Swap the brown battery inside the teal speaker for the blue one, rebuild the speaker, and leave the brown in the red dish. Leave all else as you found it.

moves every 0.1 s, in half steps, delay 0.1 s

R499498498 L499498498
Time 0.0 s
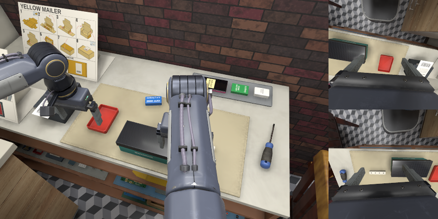C552 R507639327500600500402500522110e505571249 L430638354500600500403500522110e373572301

B503496496
L499500498 B511487487
B521475477
B528465468
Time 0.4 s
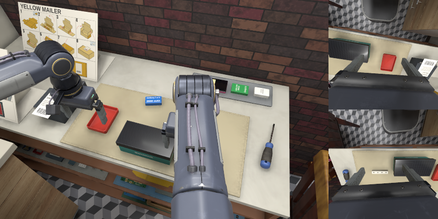C552 R516639327500600500403500526110e511571250 L440638357500600500403500526110e381572306

B532460464
B531461465
B525468471
B516480481
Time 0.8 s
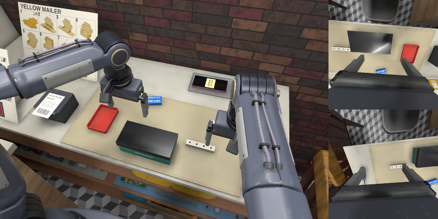C552 R545639326499600500406500535110e530571249 L472638363499600499407500536110e407572318

B506492491
hold
hold
hold
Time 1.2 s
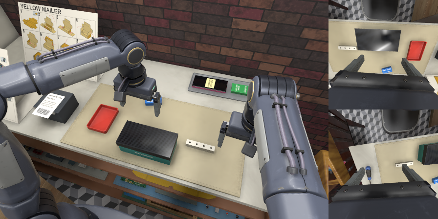C552 R547639325500600500407500537110e532571248 L474638363500600500407500537110e410572319

hold
hold
hold
R497500499501502502500 L499500498500502500500
